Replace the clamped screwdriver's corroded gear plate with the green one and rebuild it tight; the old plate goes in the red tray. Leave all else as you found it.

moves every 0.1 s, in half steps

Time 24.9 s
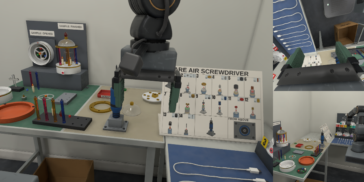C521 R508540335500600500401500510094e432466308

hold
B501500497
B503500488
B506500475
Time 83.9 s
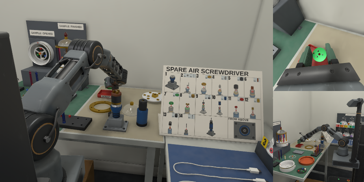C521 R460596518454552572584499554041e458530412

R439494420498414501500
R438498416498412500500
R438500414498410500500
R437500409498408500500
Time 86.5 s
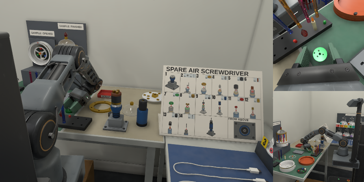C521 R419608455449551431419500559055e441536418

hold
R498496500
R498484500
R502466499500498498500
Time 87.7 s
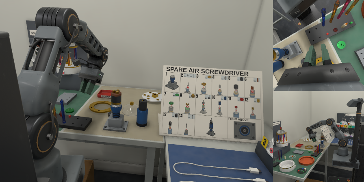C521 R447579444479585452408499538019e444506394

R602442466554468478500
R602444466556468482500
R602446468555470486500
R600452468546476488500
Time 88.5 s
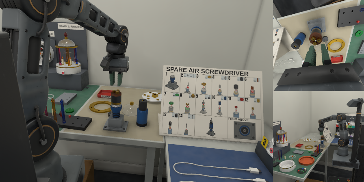C521 R482564432500600500401500510019e444492360

R511510496
R502506500500500498500
hold
hold
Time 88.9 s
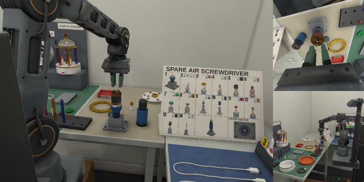C521 R483565432500600500401500510019e444492360

hold
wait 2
R504502501500518500500
R510506500500538500500
R514508501500546500500
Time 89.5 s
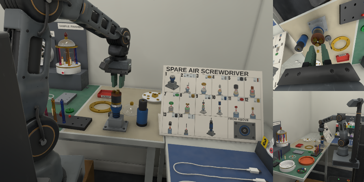C521 R484566432500600500404500527019e444492361

R514508503500548500500
R510506502500548500500
R506508501500544500500
R502512500500528500500
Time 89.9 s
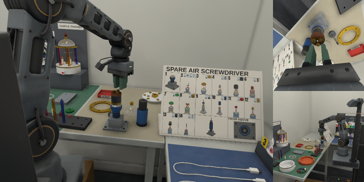C521 R486568432500600500417500556019e445492362

R500516500
R500516500
R500510500500500500481
R500506500
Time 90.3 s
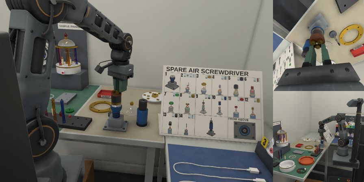C521 R486570433500600500419500558019e446493363

hold
hold
hold
hold
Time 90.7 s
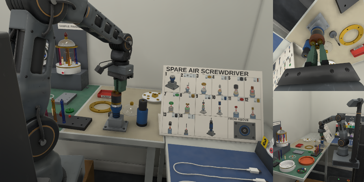C521 R486571432500600500419500558010e446493363

hold
hold
R500486500
R496472501500498500500
R476468507500492500500
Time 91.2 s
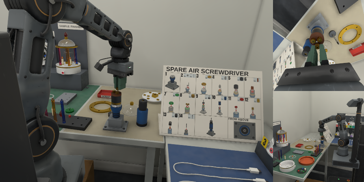C521 R485567433500600500418500557010e445492362

R452476513500480500500
R427492522500454500500
R414504523500430500500
R421512523500416502500
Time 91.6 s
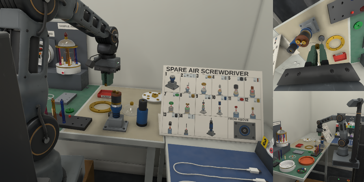C521 R470566437501600500403501523010e442492361

R432516519500408502500
R440518519500408500500
R443520517500408500500
R445520516500408502500
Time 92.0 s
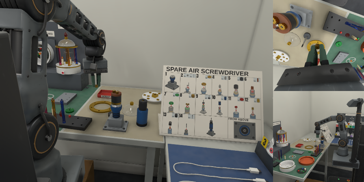C521 R457570441501600500410500457010e440492362

R445522516500408502500
R445522516500410500500
R445524516500408500500
R447526516500408500500
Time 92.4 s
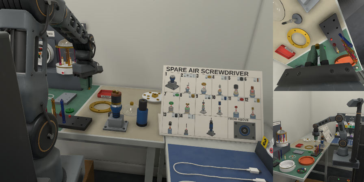C521 R446575444501600500455500411010e439492365

R447528514500408502500
R447528514500408502500
R447530514500408500500
R449532515502408500500
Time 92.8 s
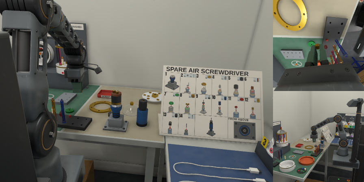C521 R435581447501600500520499402010e436494370

R452536513502408500500
R452540513500408502500
R449546515500410500500
R449562515500416500500
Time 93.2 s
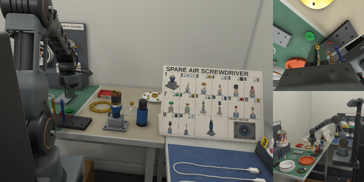C521 R424590450501600500576500435010e433496376

R452574513500426500500
R467570511500452502500
R482554506500476502500
R496530501
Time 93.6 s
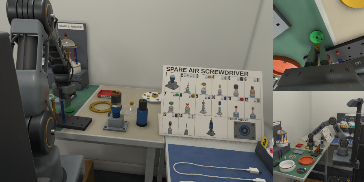C521 R418603452500600500592500461010e430501386

hold
R500502500
hold
R500500500
hold
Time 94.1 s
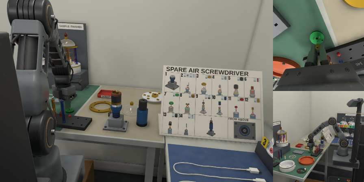C521 R418604452500600500592500461010e430501386

hold
hold
R500506500
R500512500
R500516500
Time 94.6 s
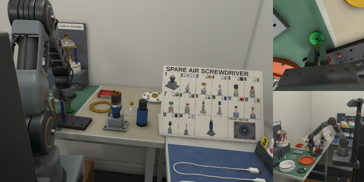C521 R418606452500600500592500461010e430502387

R500514500
R500514500
R500512500
R500510500
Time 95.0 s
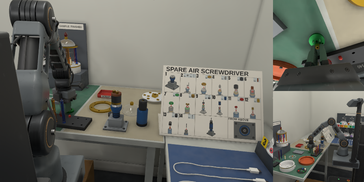C521 R418608452500600500592500461010e429503389

R500508500
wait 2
R500500500500500500510
R500500500500500500509
hold
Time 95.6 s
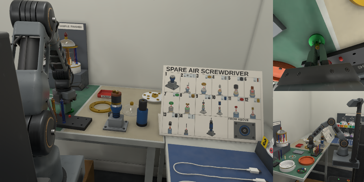C521 R418609452500600500592500461010e429503389

hold
hold
hold
R502498500
R502488500
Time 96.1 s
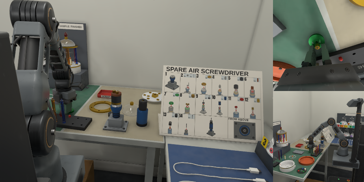C521 R418609452500600500592500461019e429503389

R502470500500502500500
R511442496500508500500
R525418489500516500500
R550406479500534500500
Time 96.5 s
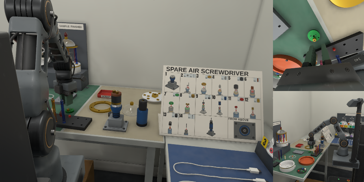C521 R422595450500600500588500453019e431499382

R570406471500554500500
R586414465500568500500
R595422461500574500500
R602430458498576500500
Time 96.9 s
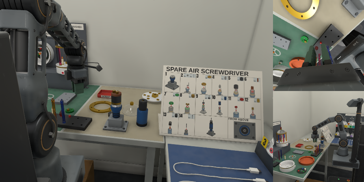C521 R440578443499600501556501417019e437493367

R607438457498578500500
R609446458499578498500
R609454456499574498500
R609464456498560500500
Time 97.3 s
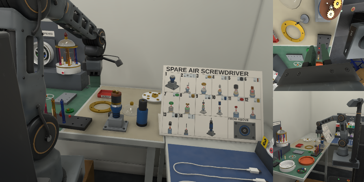C521 R462567434500600500506500400019e439491357

R604478459498542500500
R577502469500524498500
R545522482500510498500
R520530492
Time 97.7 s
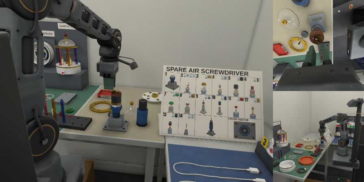C521 R476568428500600500490500400019e441491355

R509528498498500500481
R502518500
hold
hold
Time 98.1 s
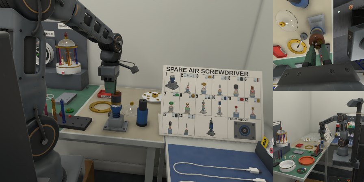C521 R477571428500600500491500400016e441491357

hold
hold
hold
hold
R500484500
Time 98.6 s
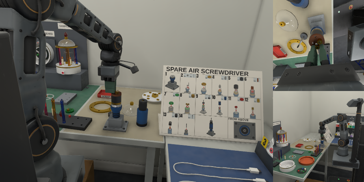C521 R477570428500600500491500400011e441491357

R495472503
R476476513500502500500
R453490526500506500500
R426512542500518500500
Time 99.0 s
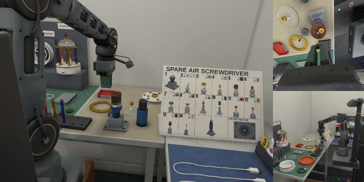C521 R470566432500600500487500401011e440491356

R405532554500530500500
R395548562500542500500
R396554560502550500500
R398560558501552502500
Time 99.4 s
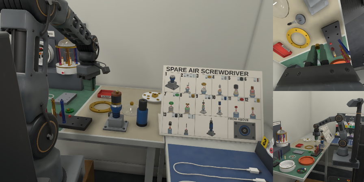C521 R449576444501600500458500409011e439492365

R400564559501552502500
R400566559502552500500
R403570555502552500500
R408574552501544502500
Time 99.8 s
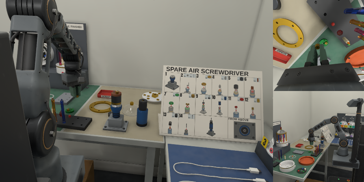C521 R428590456501600500428500431011e435498380

R417576548501534502500
R440564535500520500500
R466550521
R488530509
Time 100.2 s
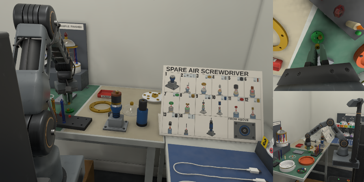C521 R417603462501600500420500440011e429505392

R497514503
hold
hold
R500500500
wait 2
R500508500
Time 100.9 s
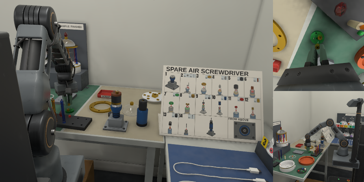C521 R417604462500600500420500440011e429506393

R499514498
R499518498
R500514500
R500514500
